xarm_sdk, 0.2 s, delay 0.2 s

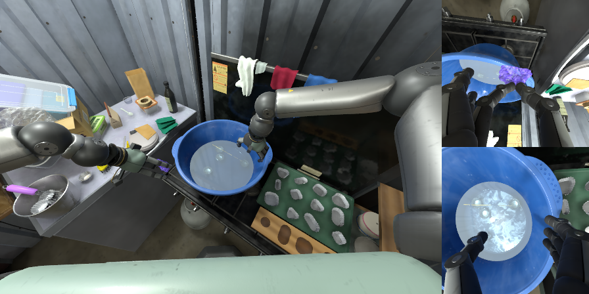R 561 -157 970, 29 -4 -96, -52 -85 -12, 99, tips 0 -59 145, 23 58 147, 0 58 147, -23 58 147. L 472 261 1019, 42 -27 -87, 55 83 1, 0, tips 0 9 146, 23 -77 145, 0 -6 148, -23 -77 145. Base. Head -2 50. Camera 132 -2 1519, 64 -2 -77, -3 -100 0
right.set_servo_cartesian([561.3, -157.1, 970.1, -172.8, -15.4, -33.2])
right.set_gripper_position(668)
right.move_thumb(0.0, -59.0, 145.5)
right.move_index(23.0, 57.9, 146.9)
right.move_middle(0.0, 57.9, 146.9)
right.move_ring(-23.0, 57.9, 146.9)
left.set_servo_cartesian([472.2, 260.7, 1019.2, 179.3, 30.1, 146.0])
left.set_gripper_position(0)
left.move_thumb(0.0, 9.1, 145.6)
left.move_index(23.0, -77.1, 145.1)
left.move_middle(0.0, -6.4, 147.7)
left.move_ring(-23.0, -77.1, 145.1)
base.move(0.0, 0.0, 0.0)
head.move(-1.9, 50.1)

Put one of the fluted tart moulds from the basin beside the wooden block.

right.set_servo_cartesian([625.2, -83.5, 966.6, -169.6, -20.9, -33.0])
right.set_gripper_position(670)
right.move_thumb(0.0, -59.1, 145.4)
right.move_index(23.0, 58.0, 146.9)
right.move_middle(0.0, 58.0, 146.9)
right.move_ring(-23.0, 58.0, 146.9)
left.set_servo_cartesian([470.9, 256.8, 1020.7, 179.5, 30.0, 145.6])
left.move_thumb(0.0, -22.3, 125.1)
left.move_index(23.0, -77.2, 145.0)
left.move_middle(0.0, 38.7, 112.2)
left.move_ring(-23.0, -77.2, 145.1)
